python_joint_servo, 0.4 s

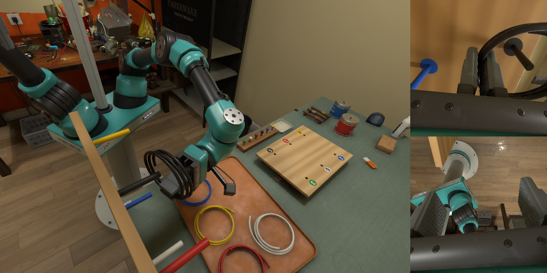R joints -1 -1 82 -20 98 10, 411 -468 553, 0 0 -100, -21 -98 0, 94. L joints -31 69 47 78 63 -16, 655 -360 275, -17 -98 -4, -1 -4 100, 8. Camera 822 -562 661, -31 68 -66, 88 47 6
right.servo_j([-0.016, -0.016, 1.435, -0.353, 1.718, 0.172])
right.gripper.move(0.094)
left.servo_j([-0.545, 1.207, 0.826, 1.353, 1.094, -0.277])
left.gripper.move(0.008)

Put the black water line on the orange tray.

left.servo_j([-0.489, 1.137, 0.869, 1.068, 1.100, -0.150])
left.gripper.move(0.000)
